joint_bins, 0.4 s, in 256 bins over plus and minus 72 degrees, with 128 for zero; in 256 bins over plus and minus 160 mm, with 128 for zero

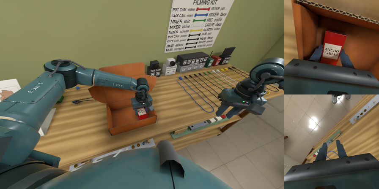R joints 106 62 -105 114 -84 86 -128, 412 -277 163, -1 0 -100, 3 100 -1, 30. L joints 86 27 -107 96 -96 72 -80, 447 95 21, 0 2 -100, -49 87 1, 54. Torso joints 476. Base. Head 12 44. Camera 109 17 508, 70 15 -70, 21 -98 0

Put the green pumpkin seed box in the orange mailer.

128 128 128 128 128 128 128 69 128 128 128 128 128 128 128 152 128 128 128 128 128 128
